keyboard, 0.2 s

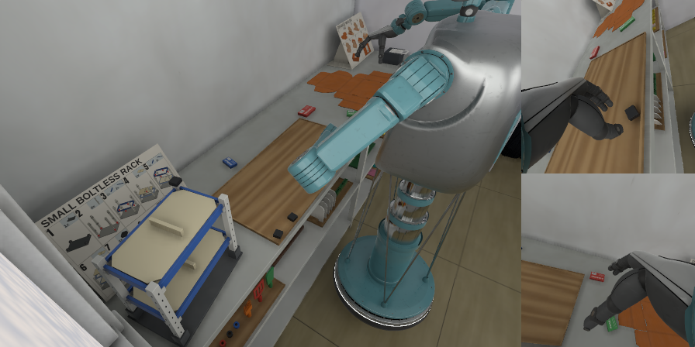R 437 481 1289, -32 92 -23, -61 -2 79, 96, tips 15 -12 123, 21 106 124, 4 106 125. L 207 752 923, -1 100 0, 8 1 -100, 40, tips 16 -20 124, 21 -75 125, 4 -75 125. Base. Camera 835, -4 65 76, 100 6 0

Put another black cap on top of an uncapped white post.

L> d15 f8 w10 e4
